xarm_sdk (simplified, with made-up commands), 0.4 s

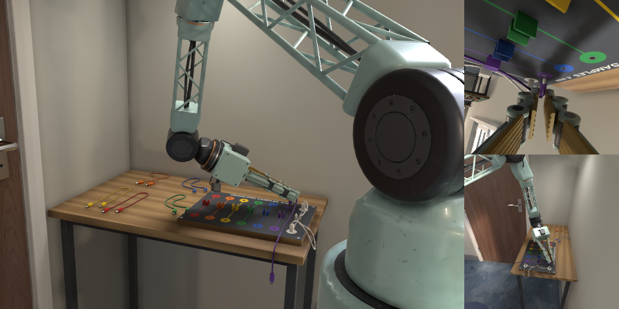R 327 -654 860, -77 -45 -45, 51 -86 0, 9. Base. Camera 85 531 1284, 32 -91 -25, -94 -34 3
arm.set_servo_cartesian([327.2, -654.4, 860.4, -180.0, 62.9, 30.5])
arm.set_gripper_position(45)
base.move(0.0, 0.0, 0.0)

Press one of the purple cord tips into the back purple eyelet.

arm.set_servo_cartesian([328.8, -652.8, 853.4, -180.2, 62.8, 30.4])
arm.set_gripper_position(24)
base.move(0.0, -0.2, 0.0)
